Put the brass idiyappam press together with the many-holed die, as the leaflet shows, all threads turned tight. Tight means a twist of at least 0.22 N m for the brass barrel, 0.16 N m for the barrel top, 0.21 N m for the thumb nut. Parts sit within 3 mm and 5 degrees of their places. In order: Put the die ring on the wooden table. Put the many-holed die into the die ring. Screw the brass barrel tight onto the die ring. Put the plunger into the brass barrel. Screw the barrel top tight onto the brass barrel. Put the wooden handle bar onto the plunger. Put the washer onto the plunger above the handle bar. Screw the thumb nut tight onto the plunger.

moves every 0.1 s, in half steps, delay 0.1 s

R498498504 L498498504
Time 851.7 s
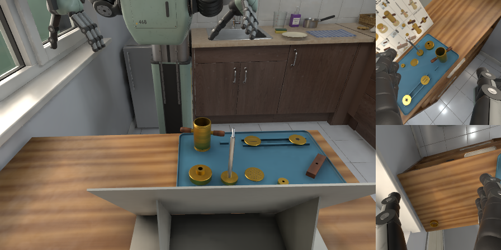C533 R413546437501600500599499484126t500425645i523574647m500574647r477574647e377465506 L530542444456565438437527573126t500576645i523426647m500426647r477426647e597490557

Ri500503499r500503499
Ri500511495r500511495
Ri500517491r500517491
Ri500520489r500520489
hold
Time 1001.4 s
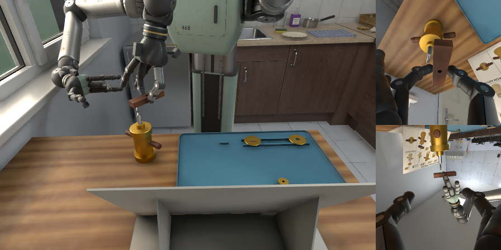C533 R419585432576500436564500576080t500450645i523602629m500548647r477602629e374535544 L465570401478596481566500425020t500523644i523412640m500485646r477412639e555490409

L485510504
L499502502
hold
hold
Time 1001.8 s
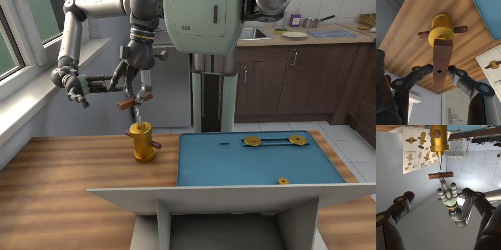C533 R419585432576500436564500576080t500450645i523602629m500548647r477602629e374535544 L459572401477595481565500424020t500523644i523412640m500485646r477411640e549491410

hold
hold
hold
L506498501
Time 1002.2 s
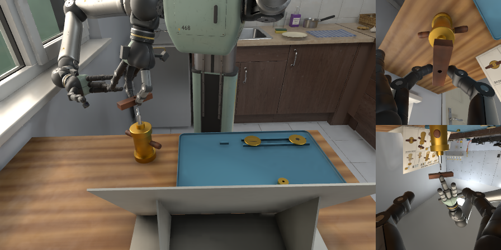C533 R419585432576500436564500576080t500450645i523602629m500548647r477602629e374535544 L459572402477595481565500424020t500523644i523412640m500485646r477412640e549491410

L507498499
hold
hold
hold
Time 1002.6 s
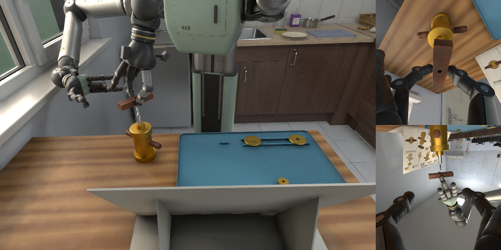C533 R419585432576500436564500576080t500450645i523602629m500548647r477602629e374535544 L460572401477595481565500424020t500523644i523412640m500485646r477412640e550491409

L503504504
L503508504503500499500
L503512504
L504512502
L504512502
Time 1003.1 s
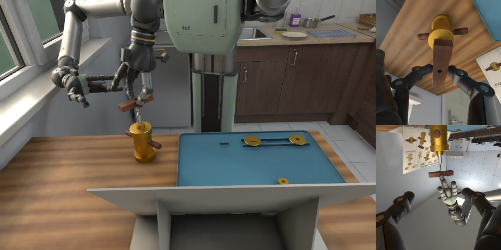C533 R419585432576500436564500576080t500450645i523602629m500548647r477602629e374535544 L460574402478596482565501424020t500523644i523412640m500485646r477412640e549493409

L504510502
hold
hold
hold
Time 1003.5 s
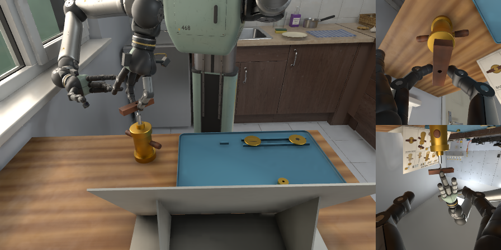C533 R419585432576500436564500576080t500450645i523602629m500548647r477602629e374535544 L460577402478596482565501424020t500523644i523412640m500485646r477412640e549494408

L504514502
L504526502
L504524502
L502516501
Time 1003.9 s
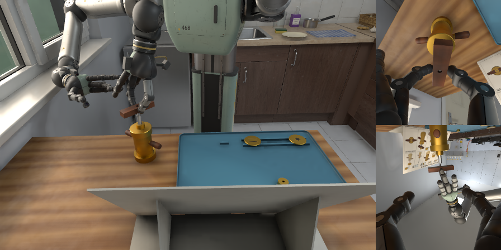C533 R419585432576500436564500576080t500450645i523602629m500548647r477602629e374535544 L460580402478596482565501424020t500523644i523412640m500485646r477412640e549496408

hold
L503500504
hold
hold
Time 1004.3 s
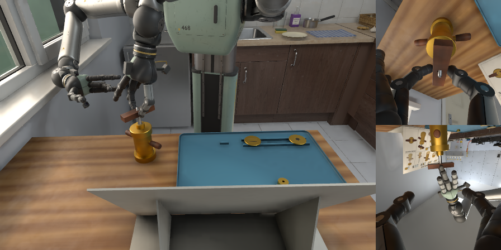C533 R419585432576500436564500576080t500450645i523602629m500548647r477602629e374535544 L460582402478596482565501424020t500523644i523412640m500485646r477412640e548497407

Lt500498500m500504499
Lt500499500m500501500
Lt500501500m500499500
hold
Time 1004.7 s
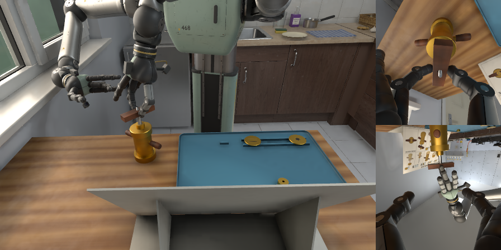C533 R419585432576500436564500576080t500450645i523602629m500548647r477602629e374535544 L460582402478596482565501424021t500523645i523412640m500484647r477412640e549497407

Lt500501500m500499500
Lt500501500m500499500
Lt500503500m500497500
Lt500507500i500495497m500492500r500495497
Li500491493m500491500r500491493
Lt500504500i500489492r500490492
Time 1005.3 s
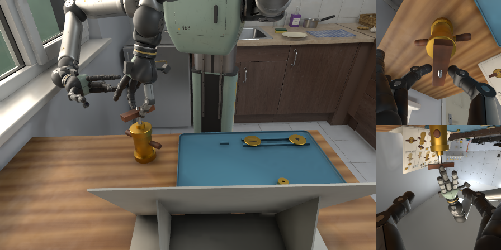C533 R419585432576500436564500576080t500450645i523602629m500548647r477602629e374535544 L460582402478596482565501424028t500526645i523411639m500480647r477411640e549497407

Lt500501500i500491493r500491493
Lt500499500i500494495r500493494
L504496502i500497497
L504484502r500499499
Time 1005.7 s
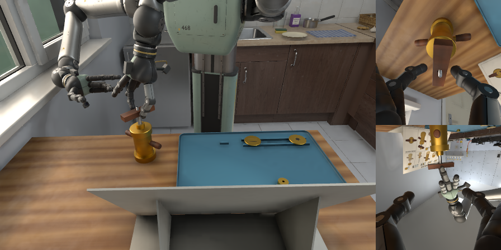C533 R419585432576500436564500576080t500450645i523602629m500548647r477602629e374535544 L460582402478596482565501424038t500530645i523399631m500474647r477399631e549497407

L503470499i500496496
L503464499i500497498r500498498e502478510
L504466502r500496496
L504480502i500496497
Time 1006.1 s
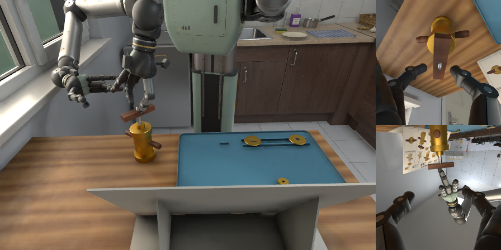C533 R419585432576500436564500576080t500450645i523602629m500548647r477602629e374535544 L460577402477596482565501424038t500529645i523400632m500473647r477401632e549494408

L502494501i500498498r500497498
hold
Lr500496496
L504498502i500498498m500499500r500498498
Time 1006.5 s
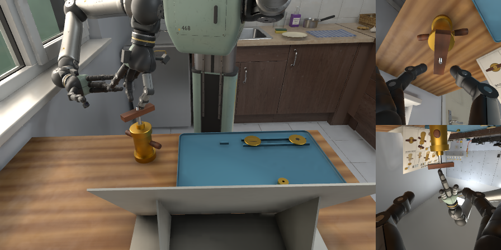C533 R419585432576500436564500576080t500450645i523602629m500548647r477602629e374535544 L460575402478596482565501424038t500529645i523399630m500473647r477400631e549493409

Lt500506503i500497497m500493502r500498498
Lt500522505m500478504
Lt500537503m500463502
Lt500538499m500461498
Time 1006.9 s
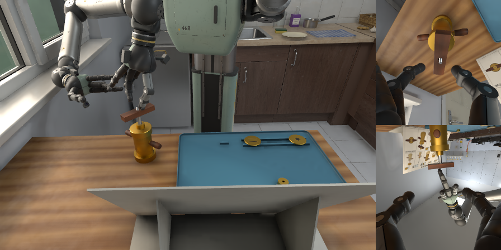C533 R419585432576500436564500576080t500450645i523602629m500548647r477602629e374535544 L460575402478596482565501424050t500534647i523400631m500467649r477398629e549492409

Lt500532496m500471496
Lt500519495m500485496
hold
Lt500503498
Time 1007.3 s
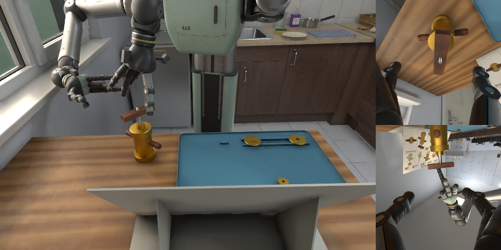C533 R419585432576500436564500576080t500450645i523602629m500548647r477602629e374535544 L460575402478596482565501424126t500572647i523400631m500428648r477397629e549492409

L501496498t500500499i500498498m500501500
L496482485502498501500t500495500m500505500
L490470464502496501500t500492500m500508500
L484462437501492503500t500490500m500510500
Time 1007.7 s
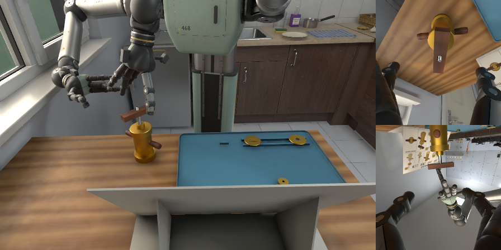C533 R419585432576500436564500576080t500450645i523602629m500548647r477602629e374535544 L459573400477596482566502425126t500573645i523400632m500428647r477397629e549492409

L479460414500488504500t500490499m500510499
L478462403497486507500t500491499m500511499
L482466403494484508500t500493500m500511500e476498508
L489464399492482512500t500494500m500511500e479498508
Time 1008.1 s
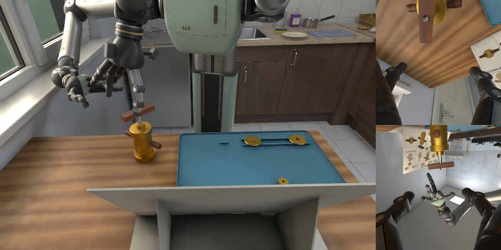C533 R419585432576500436564500576080t500450645i523602629m500548647r477602629e374535544 L455565383476595481572504430103t500562645i523400632m500441647r477397629e545491411

L497464401489482513500t500494500m500511500
L506468401487482514500t500493500m500512496
L516468401486482515500t500492499m500512491
L534472406487480514500t500492499m500512487
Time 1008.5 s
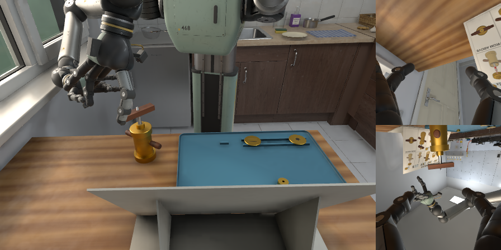C533 R419585432576500436564500576080t500450645i523602629m500548647r477602629e374535544 L453558361471591471580506440083t500556645i523400632m500454646r477397629e543492412

L553476412488478512500t500491499m500511488
L575486436489480510500t500491496m500510492
L593498463491480509500t500490492m500510496e585498481
L604512488497478505500t500490489m500509498
